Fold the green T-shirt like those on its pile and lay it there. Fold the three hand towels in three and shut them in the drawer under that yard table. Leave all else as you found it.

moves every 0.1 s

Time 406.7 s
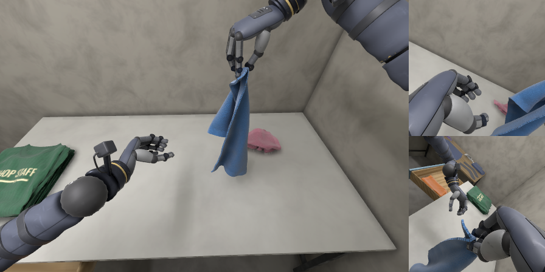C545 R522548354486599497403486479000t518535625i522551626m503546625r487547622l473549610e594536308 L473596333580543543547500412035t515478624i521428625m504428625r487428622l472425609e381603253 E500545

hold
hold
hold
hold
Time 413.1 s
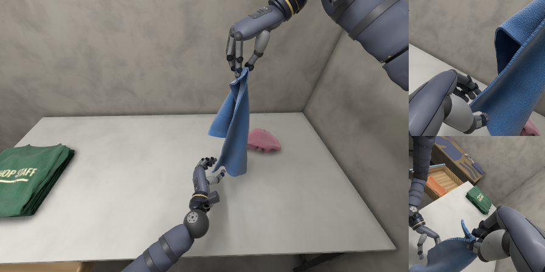C545 R522548354486599497403486479000t518535625i522551626m503546625r487547622l473549610e594536308 L513636347567532567562526426035t515478624i521428625m504428625r487428622l472425609e436635244 E500545

hold
hold
hold
hold
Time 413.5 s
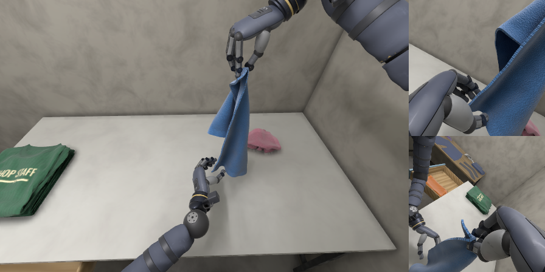C545 R522548354486599497403486479000t518535625i522551626m503546625r487547622l473549610e594536308 L513636347567532567562526426035t515478624i521428625m504428625r487428622l472425609e436635244 E500545

hold
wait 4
Lt500495500i500504500m500504500r500506500l501506500
hold
Lt500495500i500504500m500504500r500506500l500506500
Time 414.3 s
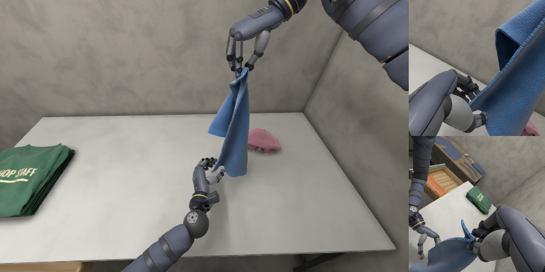C545 R522548354486599497403486479000t518535625i522551626m503546625r487547622l473549610e594536308 L513636347567532567562526426029t515475624i521430625m504431625r487432622l473430609e436635244 E500545

Lt500496500i500504500m500504500r500506500l500505500
Lt500496500i500504500m500504500r500506500l500505500
Lt500496500i500504500m500504500r500506499l500505500
Lt500496500i500504500m500504500r500506499l500504500
